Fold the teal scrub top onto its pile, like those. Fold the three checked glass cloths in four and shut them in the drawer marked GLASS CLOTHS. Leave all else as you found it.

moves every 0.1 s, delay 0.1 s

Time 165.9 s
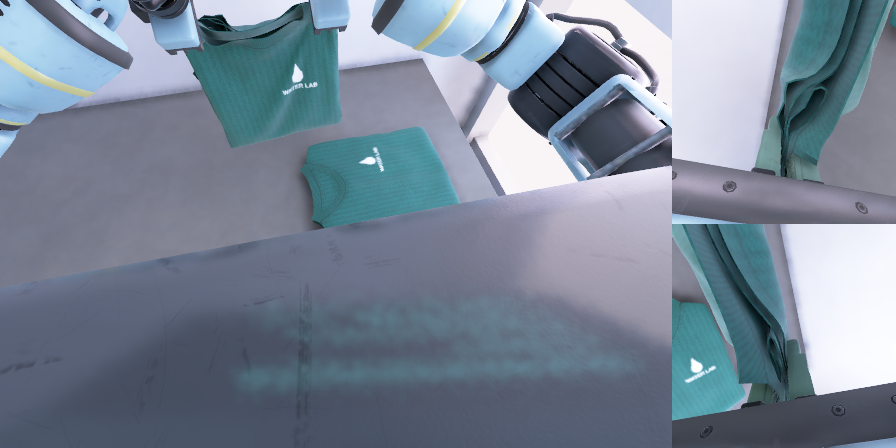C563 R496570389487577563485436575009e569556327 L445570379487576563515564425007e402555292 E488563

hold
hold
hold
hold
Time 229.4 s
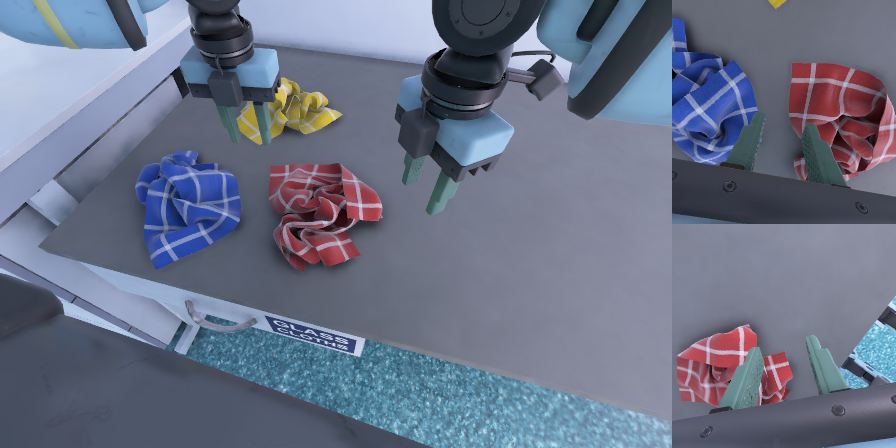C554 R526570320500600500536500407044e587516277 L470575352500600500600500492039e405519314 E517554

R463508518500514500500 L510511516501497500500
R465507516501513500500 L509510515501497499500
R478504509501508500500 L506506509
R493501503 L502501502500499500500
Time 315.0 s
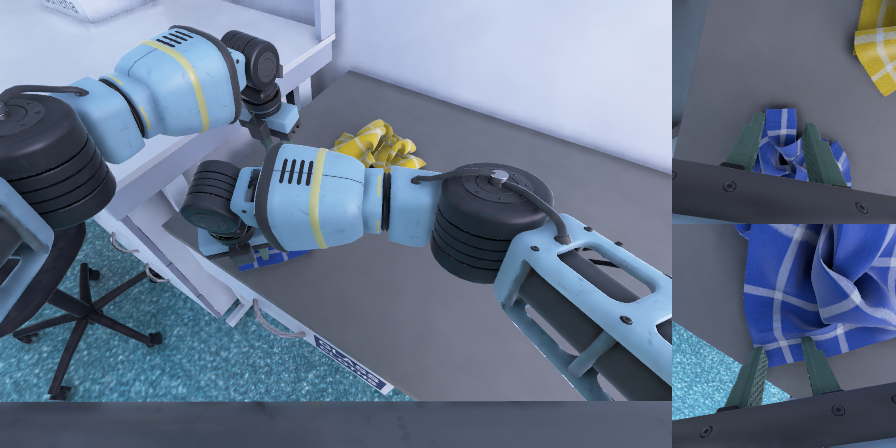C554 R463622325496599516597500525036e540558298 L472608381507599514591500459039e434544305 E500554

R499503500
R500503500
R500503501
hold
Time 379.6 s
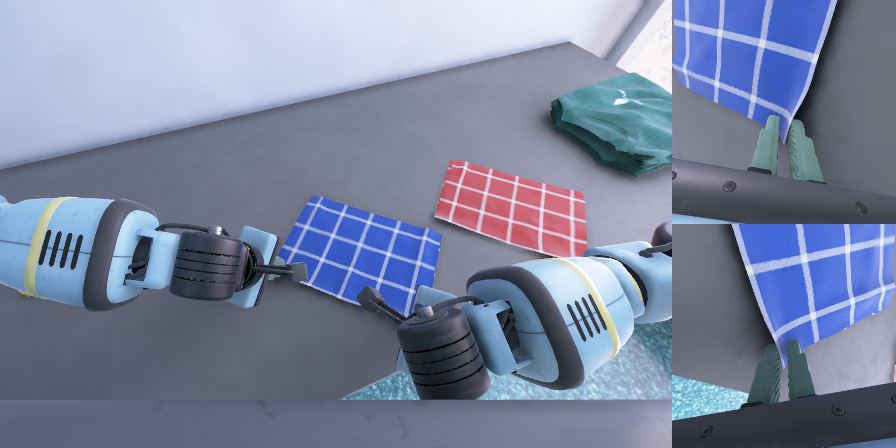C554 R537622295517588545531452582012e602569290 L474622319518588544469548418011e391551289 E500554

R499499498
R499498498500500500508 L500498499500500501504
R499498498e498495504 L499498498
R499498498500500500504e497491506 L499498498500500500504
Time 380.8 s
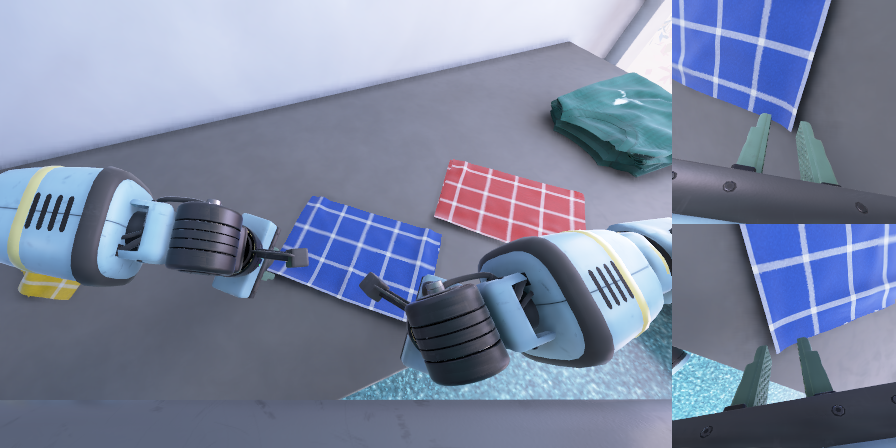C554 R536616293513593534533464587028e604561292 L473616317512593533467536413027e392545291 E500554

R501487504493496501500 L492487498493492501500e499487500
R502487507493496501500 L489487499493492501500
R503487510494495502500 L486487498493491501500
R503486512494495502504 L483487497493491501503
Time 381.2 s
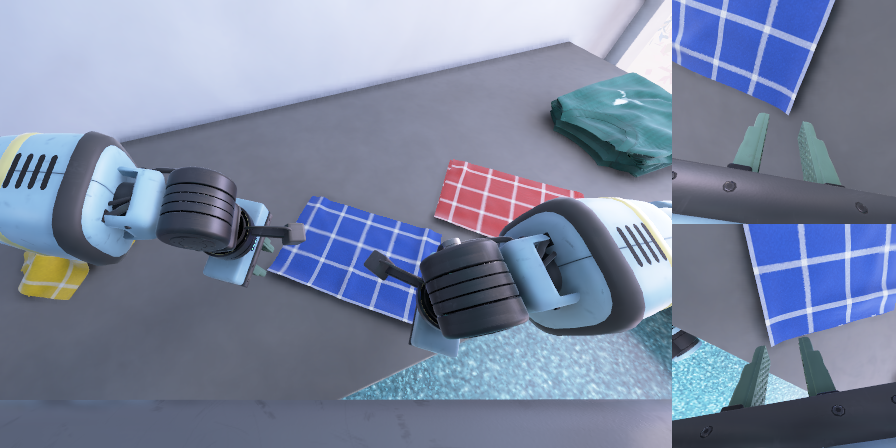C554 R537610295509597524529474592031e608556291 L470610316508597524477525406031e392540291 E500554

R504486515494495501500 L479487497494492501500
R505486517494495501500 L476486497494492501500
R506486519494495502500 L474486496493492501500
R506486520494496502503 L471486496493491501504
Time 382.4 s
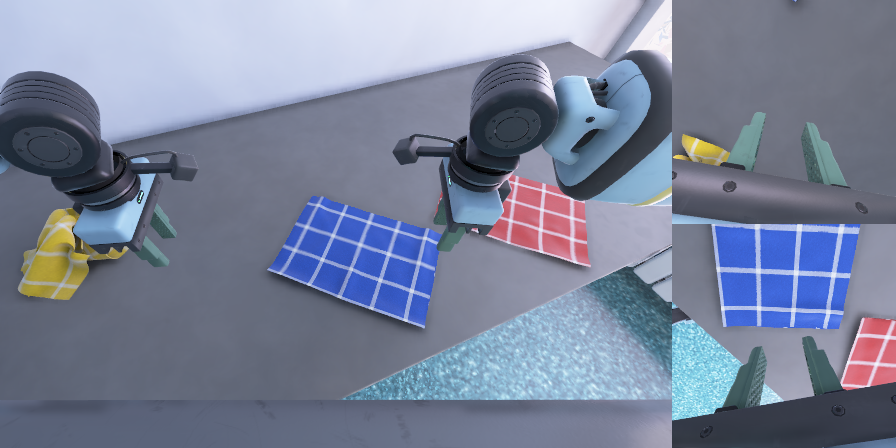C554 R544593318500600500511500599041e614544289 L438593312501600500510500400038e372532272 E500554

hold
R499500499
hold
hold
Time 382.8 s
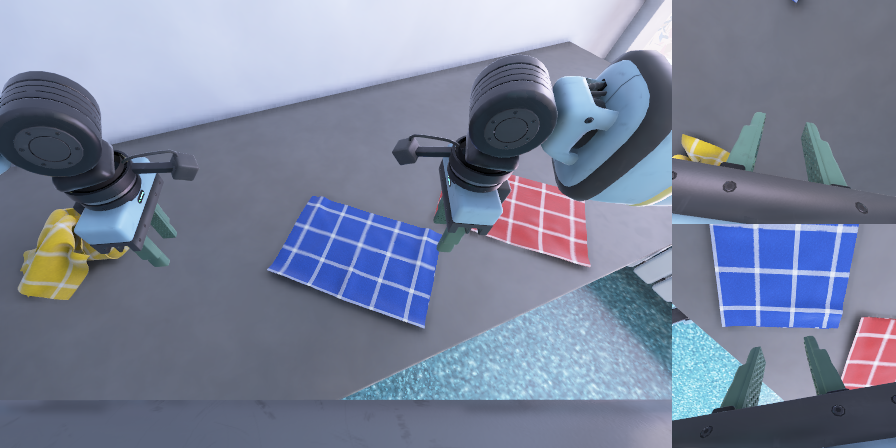C554 R544593318500600500511500599041e614544289 L438593312501600500510500400038e372532272 E500554

hold
B500500503
B500501511
B500501523
B499502535
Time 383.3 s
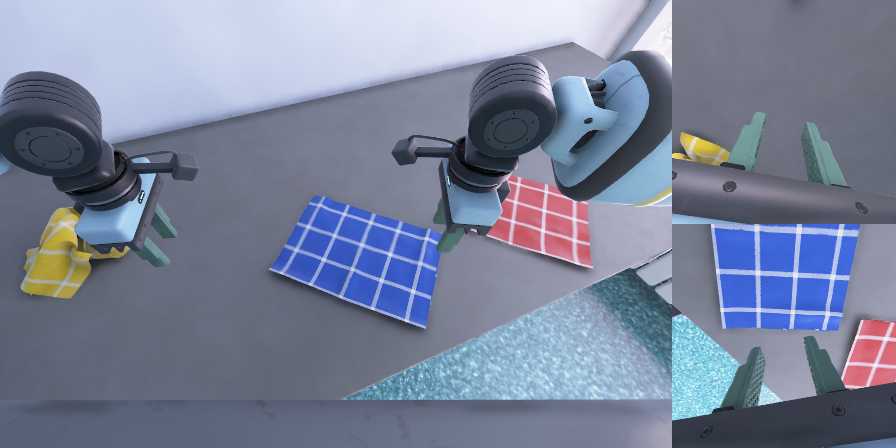C554 R544593318500600500511500599041e613544290 L438593312500600500510500400038e371532270 E500554

B499503545
B499503554
B499503563
B498504570
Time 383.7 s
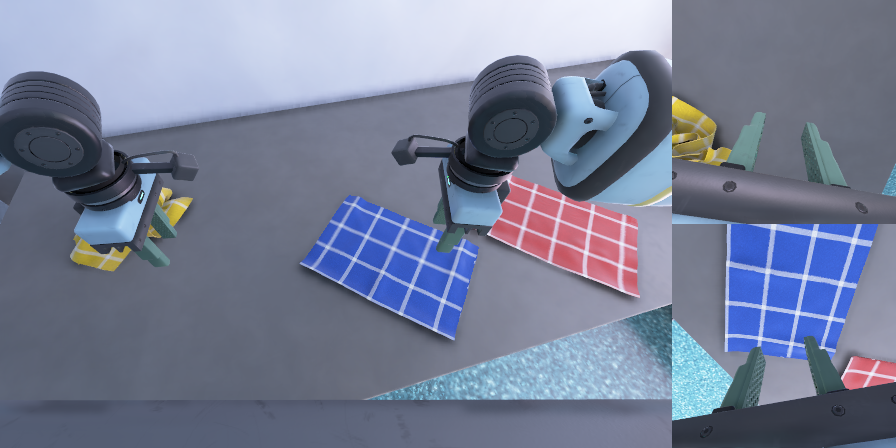C554 R544593318500600500511500599041e612544292 L438593312501600500510500400038e370532268 E500554

B498504574
B499504575
B499504576
B499505574
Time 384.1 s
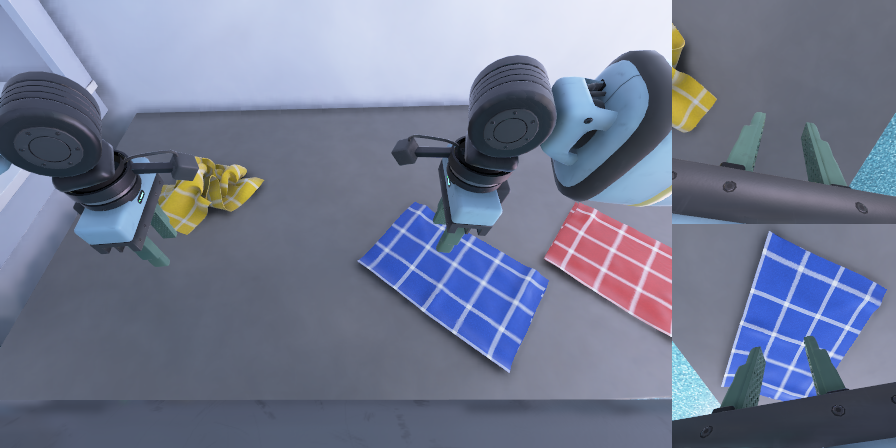C554 R544593318500600500511500599041e612544292 L438593312501600500510500400038e370532268 E500554

B499504571
B498504565
B498503558
R501500500 B499503550
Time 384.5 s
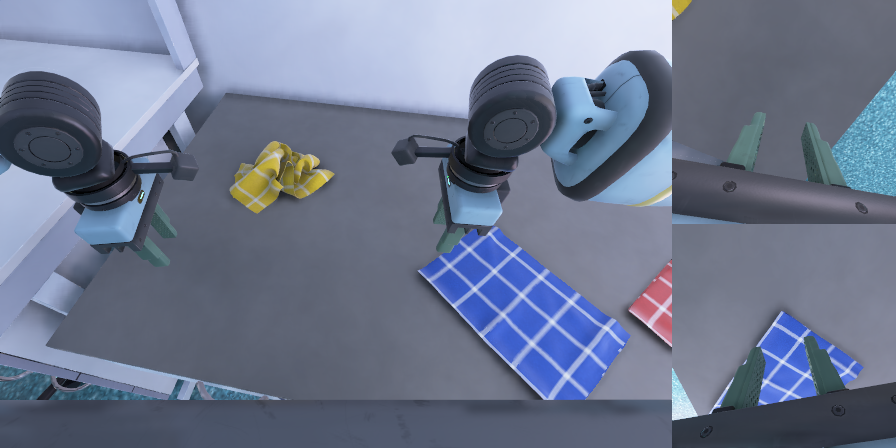C554 R544593318500600500511500599041e612544291 L438593312501600500510500400038e371532269 E500554

B500502540
B500502529
B500501517
hold
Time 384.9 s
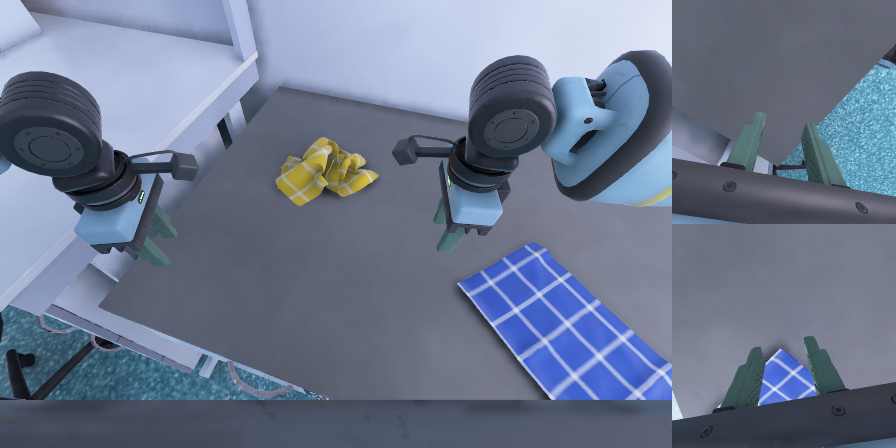C554 R544593318500600500511500599041e614544289 L438593312501600500510500400038e372532271 E500554

hold
hold
hold
hold
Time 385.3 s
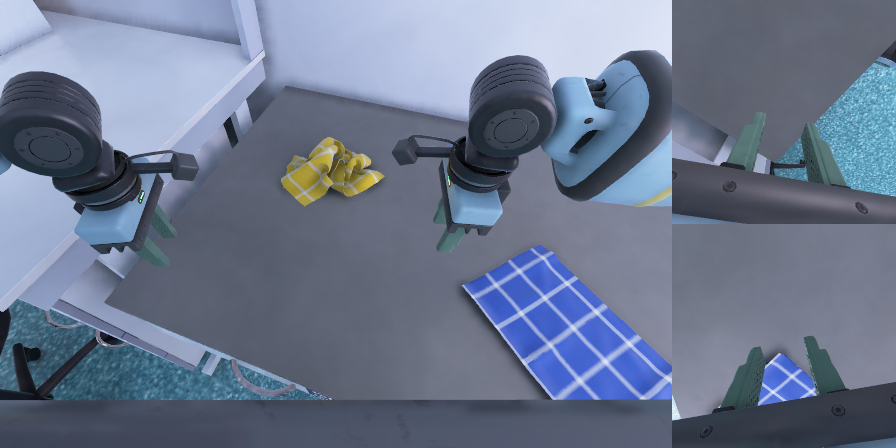C554 R544593318500600500511500599041e614544289 L438593312500600500510500400038e372532272 E500554

R500500506500503500500 L505500507500493500500
R500501512500505501497 L510500514500486500500
R500502514500506501500 L512501516500484500500
R499502514500506501500 L511502516500484500500
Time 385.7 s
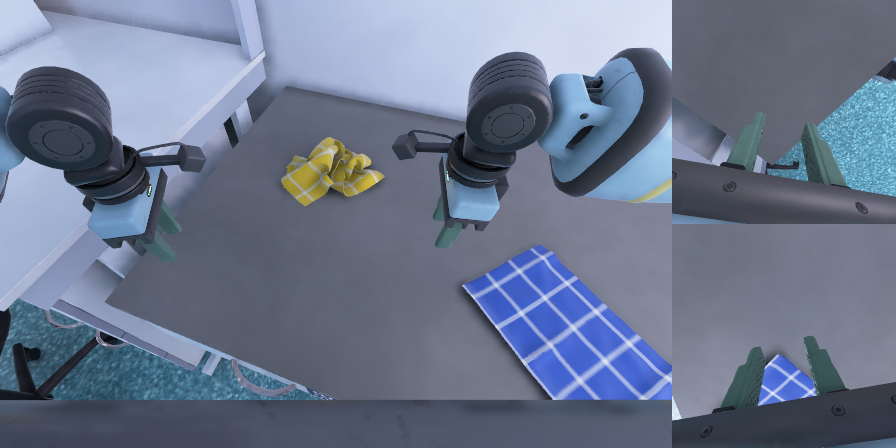C554 R544593321499600500516500599038e613544290 L441593315500600500523500403038e376532277 E500554

R499501514501506501500 L511502515500484500500
R500502514501506500500 L512502515500484500500
R500502514500506500500 L512502515500484500500
R500503514500506501500 L512502516500484500500e514497513
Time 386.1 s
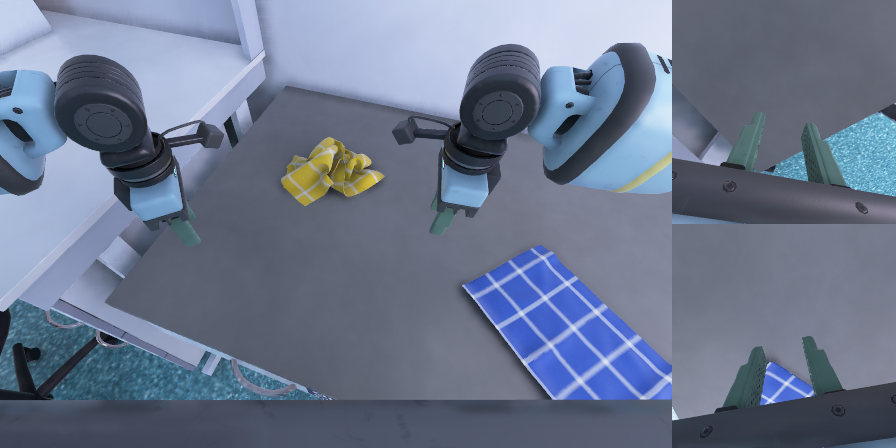C554 R544594327499600501524500597038e612545291 L445594321500600500543500410038e380532281 E500554

R500503514501506501500 L512502515501484500500
R500502514501506501500 L512502515501484500500
R500502514500506501500 L512503515500484500500
R500503514500506501500 L512503514500484500500
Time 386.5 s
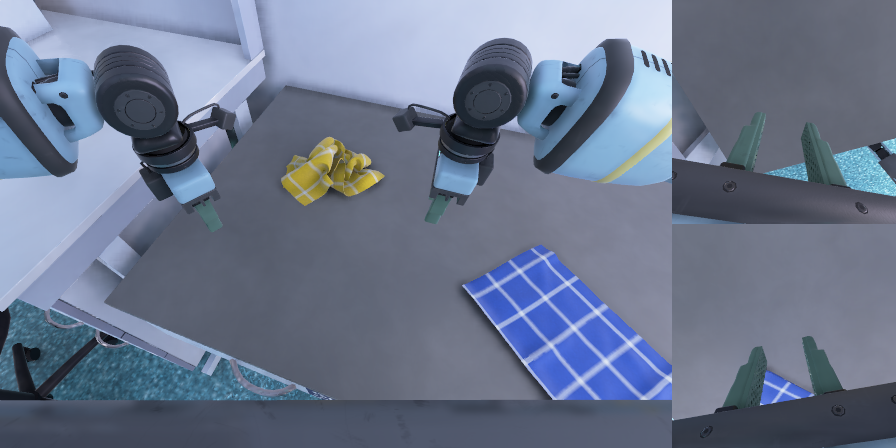C554 R544595334497600501534500594038e609546292 L451595329500600500567500425038e388532288 E500554

R500503514500506500500 L513503514500484500500
R500503514501506500500 L513504514500484500497
R500504514501506501500 L513504514501484500497
R501504514500506501500e495498503 L513504514501484500500e516499510
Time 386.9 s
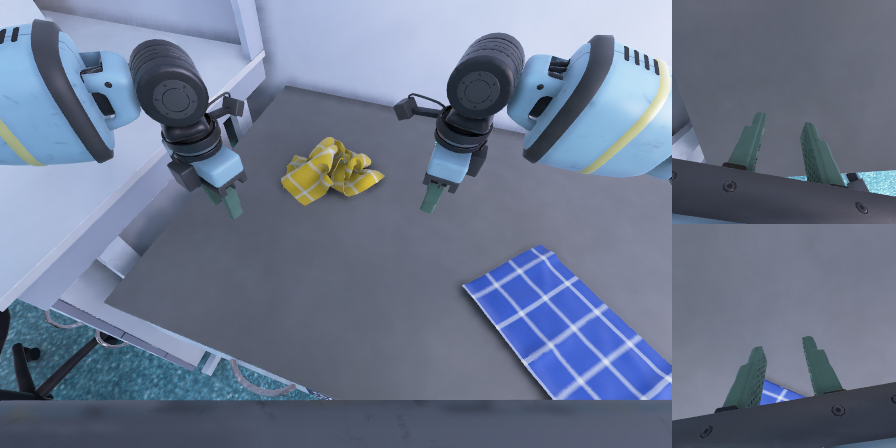C554 R544596340497600502542500591038e607546293 L457596335500600500583500444035e395533293 E500554

R501503514500506501500 L513503514500484500500
R501502515501506501500 L513503514500484500500
R500504514501505500500 L513505513501484500500
R500504514501505500500 L513504514501484500500
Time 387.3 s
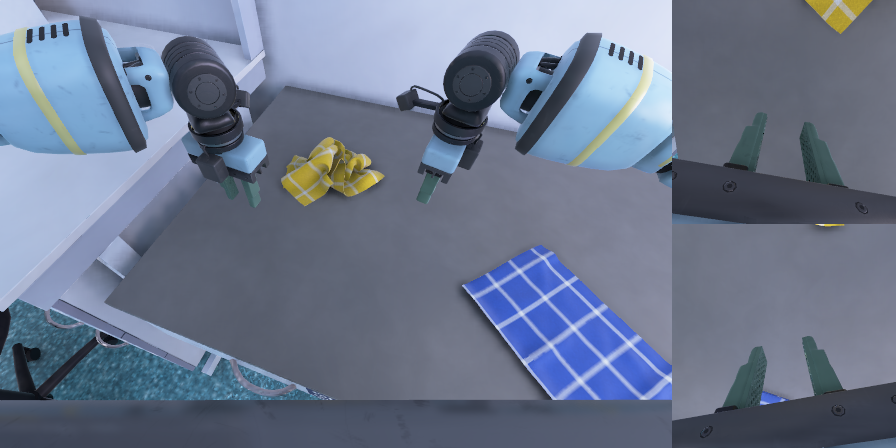C554 R544598346495600503551500586038e604546295 L463598341500600500594500466035e402533297 E500554

R501504514500505501500 L513505514501484500500
R502504514500505501500 L514506513501484500500
R501505514501505501500 L514506512501484500500
R501505515501505501500 L514506512501484500500e519500507
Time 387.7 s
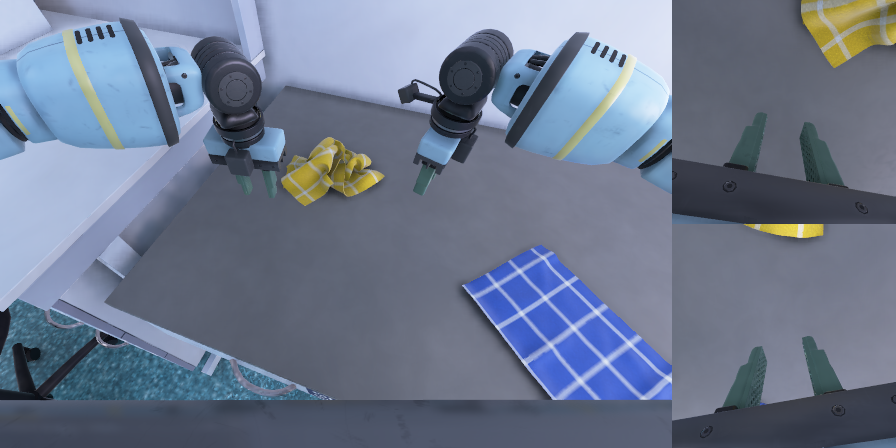C554 R545600352495600503557500582038e601547296 L469600347500600501600501491035e410535300 E500554

R501505515501505500500 L514507513502484500500
R501505514501505500500 L514507513502484500500
R502506514501505501500 L514509512501484500500
R502506515501505501500 L515508512501484500500
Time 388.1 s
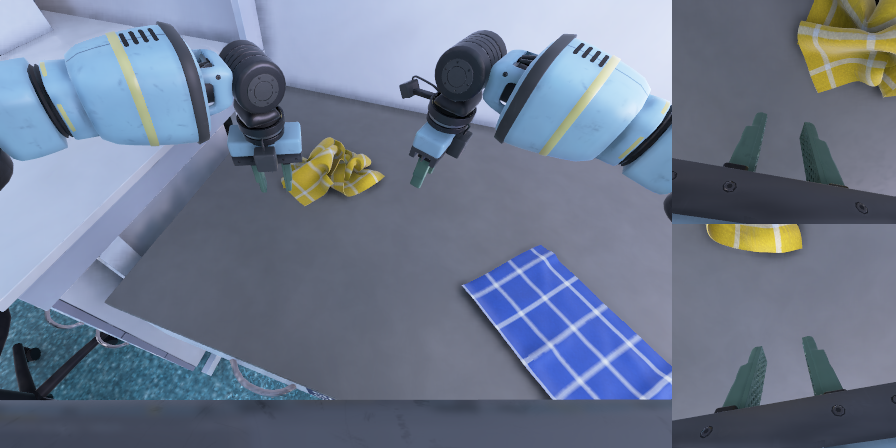C554 R545602359494600505563500578038e598548298 L475604353499600502599501516035e419537303 E500554

R502506515501505500500 L515509512501484500500
R501506515501505500500 L515509512501484500500
R501507514500505501500 L515509511501484500500
R502507514500506501500 L515509511502485500500
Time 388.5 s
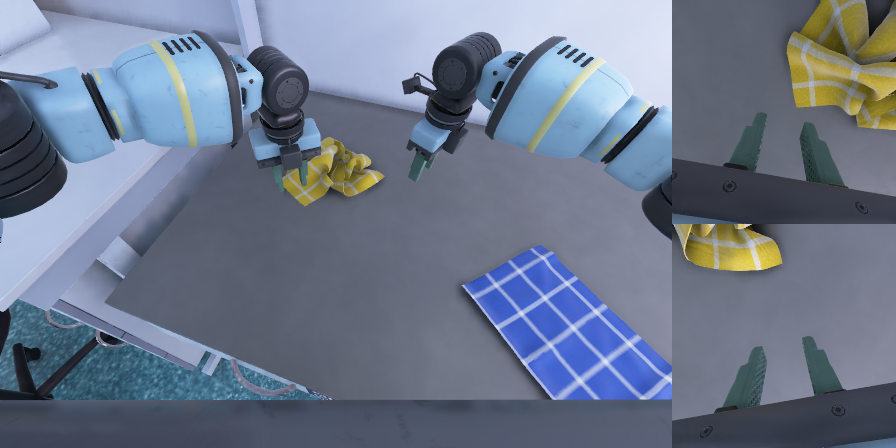C554 R546605365494600506569500572038e593550300 L482608358498600503592501540035e429540305 E500554

R502507515501506501500 L516510511502485500500
R502506514501505500500 L515510510501485500500
R501504508 L509505506501491500500
L503501502501497500500
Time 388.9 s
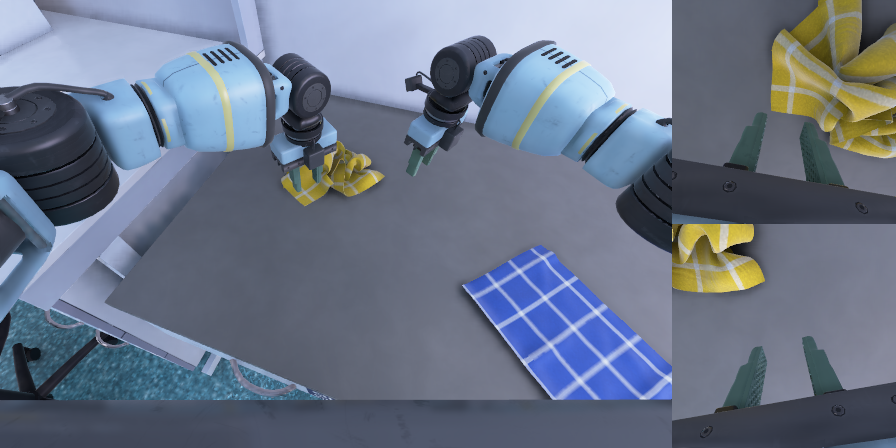C554 R547608371493600507574500567038e588551301 L488612362497600504581500559035e438544305 E500554

hold
hold
L499508503499499500500
L498515505498497499500
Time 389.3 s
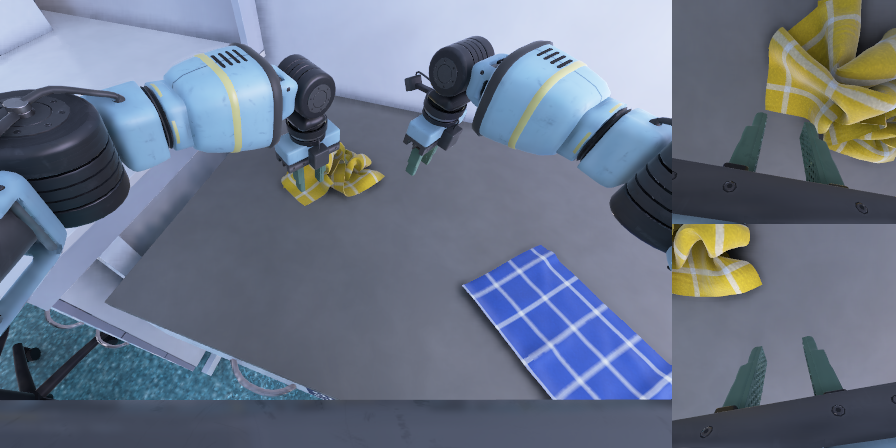C554 R547608371494600507574500567038e588551301 L488612363497600504580500560035e438544305 E500554

L499518504498497499500
L499516503499497499500
L500517501e506507499
L500516501
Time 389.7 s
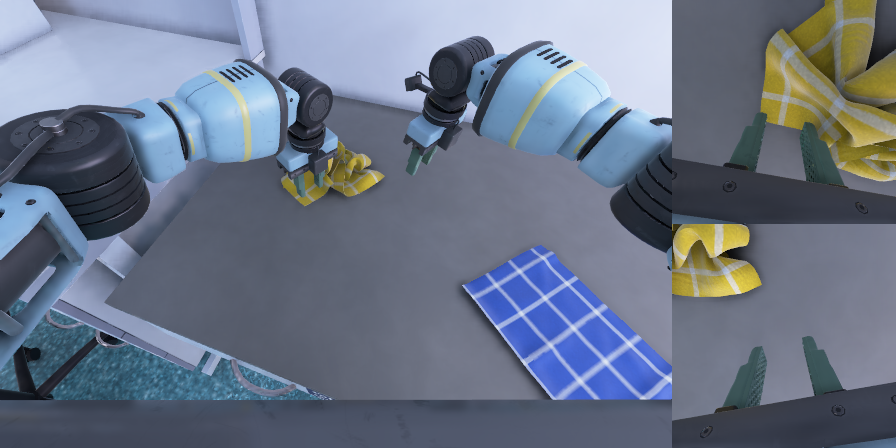C554 R547608371494600507574500567038e588551301 L488620365498600501577500564035e442549305 E500554

L500510500
L500504500
hold
hold
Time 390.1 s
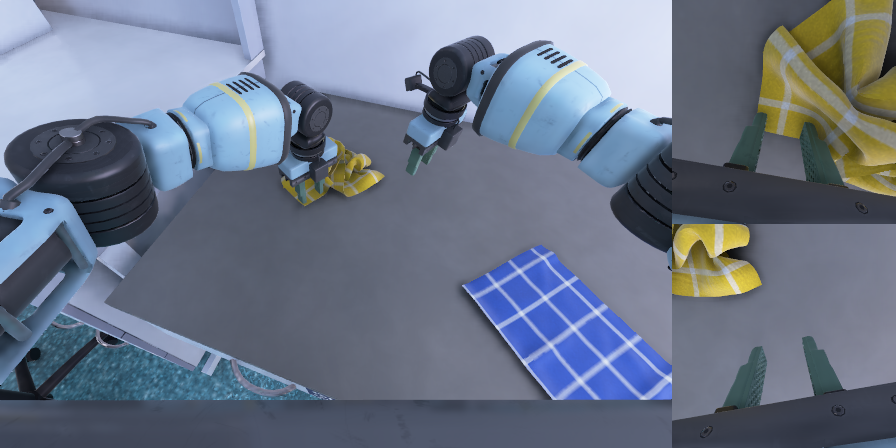C554 R547608371494600507574500567038e588551301 L488623365498600502577500564035e443550304 E500554

hold
L500501500
L500502500
L500503500
L500504500
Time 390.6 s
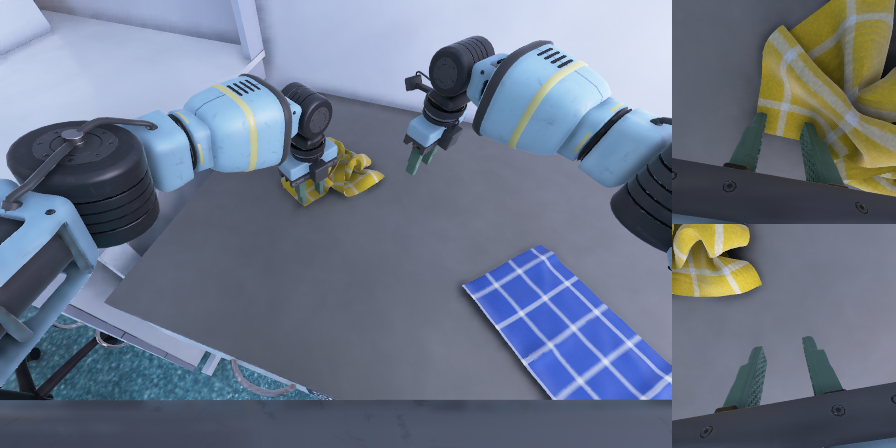C554 R547608371494600507574500567038e588551301 L488624365498600502577500564035e443551304 E500554

L500504500
L500504500
hold
hold
L499504500499500500496
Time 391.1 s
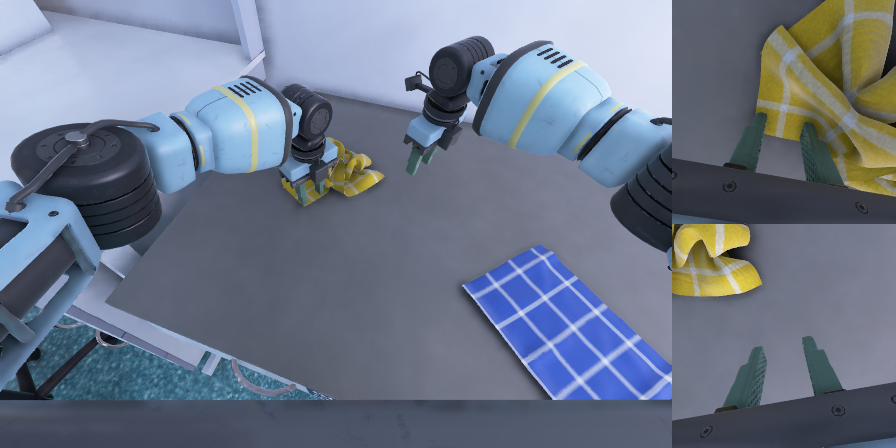C554 R547608371494600507574500567038e588551301 L488625365499600502577500564035e444551304 E500554

hold
hold
hold
L499504499500500500495
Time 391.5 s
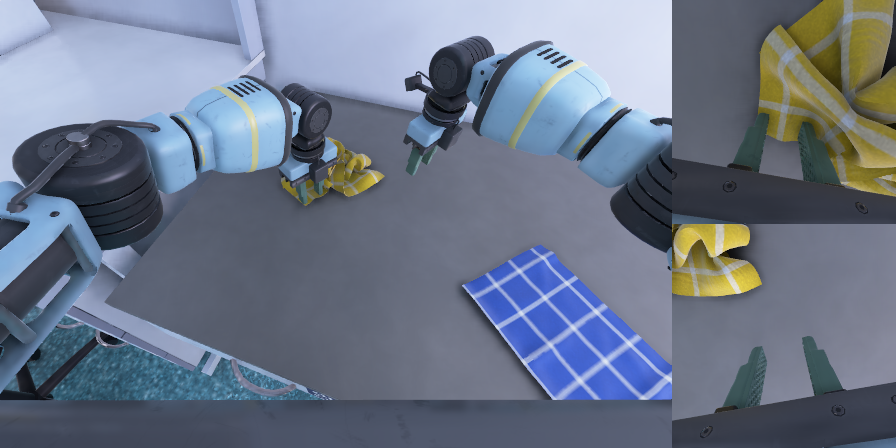C554 R547608371494600507574500567038e588551301 L488624365499600501577500564031e444551304 E500554

hold
hold
hold
L500503499500500501496
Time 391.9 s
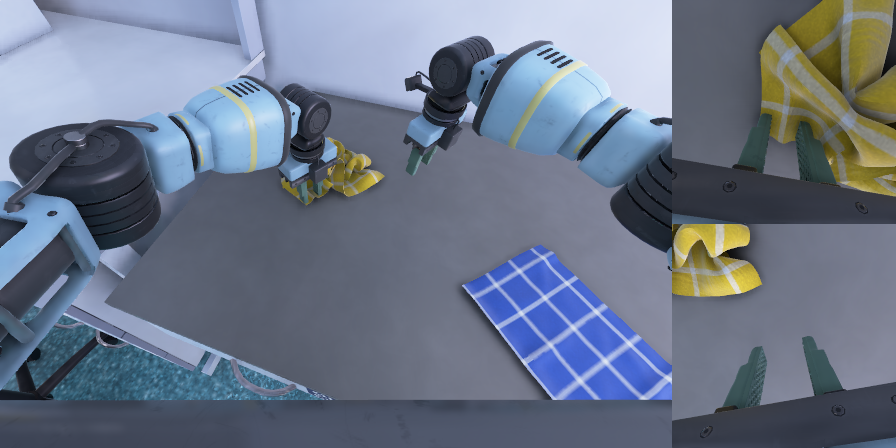C554 R547608371494600507574500567038e588551301 L488624365499600502577500564026e443551304 E500554

hold
L500504500
hold
L499504499500500500495
